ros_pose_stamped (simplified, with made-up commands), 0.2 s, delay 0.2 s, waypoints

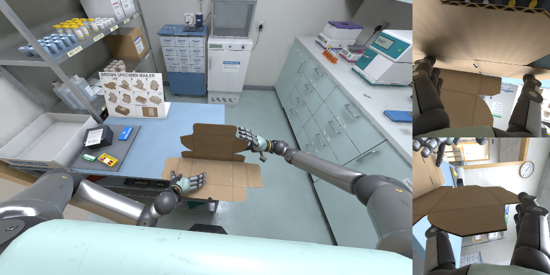R 538 -110 1005, -5 98 18, 0 -18 98, 126, tips 0 -76 145, 23 74 147, 0 74 147, -23 74 147. L 411 122 860, 74 -17 -65, 15 98 -9, 126, tips 0 89 137, 23 -86 140, 0 -83 141, -23 -83 141. Base. Head 5 52. Camera 128 5 1548, 62 5 -79, 8 -100 0
right_pose: {position: {x: 0.5376, y: -0.1102, z: 1.0052}, orientation: {x: 0.019, y: -0.642, z: -0.766, w: 0.018}}
right_gripper: {position: 0.1261}
right_thumb: {thumb_x: 0.0000, thumb_y: -0.0758, thumb_z: 0.1449}
right_index: {index_x: 0.0230, index_y: 0.0737, index_z: 0.1467}
right_middle: {middle_x: 0.0000, middle_y: 0.0737, middle_z: 0.1467}
right_ring: {ring_x: -0.0230, ring_y: 0.0737, ring_z: 0.1467}
left_pose: {position: {x: 0.4108, y: 0.1219, z: 0.8596}, orientation: {x: 0.050, y: 0.906, z: -0.074, w: 0.413}}
left_gripper: {position: 0.1261}
left_thumb: {thumb_x: 0.0000, thumb_y: 0.0886, thumb_z: 0.1373}
left_index: {index_x: 0.0230, index_y: -0.0855, index_z: 0.1396}
left_middle: {middle_x: 0.0000, middle_y: -0.0828, middle_z: 0.1410}
left_ring: {ring_x: -0.0230, ring_y: -0.0828, ring_z: 0.1410}
base: {forward: 0.0000, left: 0.0000, turn_left: 0.000}
head: {pan: 0.081, tilt: 0.902}

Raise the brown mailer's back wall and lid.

right_pose: {position: {x: 0.4769, y: -0.1051, z: 0.9952}, orientation: {x: 0.011, y: -0.643, z: -0.766, w: 0.017}}
right_thumb: {thumb_x: 0.0000, thumb_y: -0.0710, thumb_z: 0.1471}
right_index: {index_x: 0.0230, index_y: 0.0736, index_z: 0.1468}
right_middle: {middle_x: 0.0000, middle_y: 0.0736, middle_z: 0.1468}
right_ring: {ring_x: -0.0230, ring_y: 0.0736, ring_z: 0.1468}
left_pose: {position: {x: 0.4086, y: 0.1225, z: 0.8502}, orientation: {x: 0.052, y: 0.907, z: -0.077, w: 0.412}}
left_thumb: {thumb_x: 0.0000, thumb_y: 0.0841, thumb_z: 0.1398}
left_index: {index_x: 0.0230, index_y: -0.0832, index_z: 0.1404}
left_middle: {middle_x: 0.0000, middle_y: -0.0837, middle_z: 0.1409}
left_ring: {ring_x: -0.0230, ring_y: -0.0837, ring_z: 0.1409}
base: {forward: 0.0000, left: -0.0009, turn_left: -0.001}
head: {pan: 0.078, tilt: 0.900}
